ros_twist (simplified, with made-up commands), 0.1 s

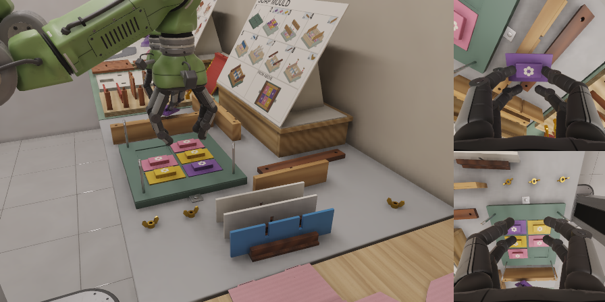R 409 -146 135, 0 0 -100, -100 1 0, 48, tips 18 -32 147, 18 32 146, -18 32 147, -18 -32 147. L 452 189 84, 1 0 -100, -55 83 0, 40, tips 18 26 147, 18 -29 147, -18 -20 145, -18 18 145. Base. Camera 256 -749 407, 33 83 -45, 93 -38 -1

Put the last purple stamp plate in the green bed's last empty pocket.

right_twist: {linear: {x: 0.000, y: 0.000, z: 0.000}, angular: {x: 0.00, y: 0.00, z: 0.00}}
right_gripper: {position: 0.047}
right_thumb: {thumb_x: 0.000, thumb_y: 0.000, thumb_z: 0.000}
right_index: {index_x: 0.000, index_y: 0.000, index_z: 0.000}
right_middle: {middle_x: 0.000, middle_y: 0.000, middle_z: 0.000}
right_ring: {ring_x: 0.000, ring_y: 0.000, ring_z: 0.000}
left_twist: {linear: {x: -0.029, y: -0.167, z: -0.003}, angular: {x: 0.02, y: -0.01, z: -1.85}}
left_gripper: {position: 0.024}
left_thumb: {thumb_x: 0.000, thumb_y: -0.021, thumb_z: -0.006}
left_index: {index_x: 0.000, index_y: 0.026, index_z: -0.006}
left_middle: {middle_x: 0.000, middle_y: 0.020, middle_z: -0.007}
left_ring: {ring_x: 0.000, ring_y: -0.023, ring_z: -0.007}
cmd_vel: {linear: {x: 0.000, y: 0.000}, angular: {z: 0.00}}
